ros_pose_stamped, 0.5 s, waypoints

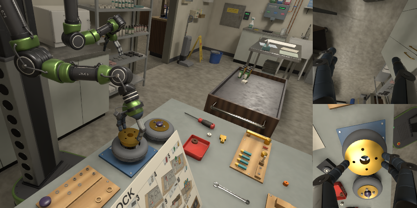R 588 -214 124, -2 -1 -100, -91 42 1, 75, tips 0 -45 145, 12 47 147, -12 47 147. L 166 550 194, 4 13 -99, -98 17 -1, 126, tips 0 75 145, 12 -74 147, -12 -74 147. Base. Camera 781 -837 648, -14 85 -50, 97 23 12
right_pose: {position: {x: 0.5881, y: -0.2144, z: 0.1236}, orientation: {x: 0.540, y: -0.842, z: 0.000, w: 0.010}}
right_gripper: {position: 0.0752}
right_thumb: {thumb_x: 0.0000, thumb_y: -0.0454, thumb_z: 0.1451}
right_index: {index_x: 0.0115, index_y: 0.0471, index_z: 0.1469}
right_middle: {middle_x: -0.0115, middle_y: 0.0467, middle_z: 0.1469}
left_pose: {position: {x: 0.1662, y: 0.5497, z: 0.1936}, orientation: {x: -0.642, y: 0.763, z: 0.040, w: 0.057}}
left_gripper: {position: 0.1261}
left_thumb: {thumb_x: 0.0000, thumb_y: 0.0752, thumb_z: 0.1454}
left_index: {index_x: 0.0115, index_y: -0.0741, index_z: 0.1465}
left_middle: {middle_x: -0.0115, middle_y: -0.0741, middle_z: 0.1465}
base: {forward: 0.0000, left: 0.0000, turn_left: 0.000}

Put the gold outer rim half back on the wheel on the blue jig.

right_pose: {position: {x: 0.5889, y: -0.2145, z: 0.1133}, orientation: {x: 0.540, y: -0.842, z: 0.000, w: 0.010}}
right_gripper: {position: 0.0604}
right_thumb: {thumb_x: 0.0000, thumb_y: -0.0025, thumb_z: 0.1321}
right_index: {index_x: 0.0115, index_y: 0.0111, index_z: 0.1399}
right_middle: {middle_x: -0.0115, middle_y: 0.0106, middle_z: 0.1389}
left_pose: {position: {x: 0.1663, y: 0.5497, z: 0.1935}, orientation: {x: -0.642, y: 0.763, z: 0.039, w: 0.057}}
base: {forward: -0.0003, left: -0.0001, turn_left: 0.000}
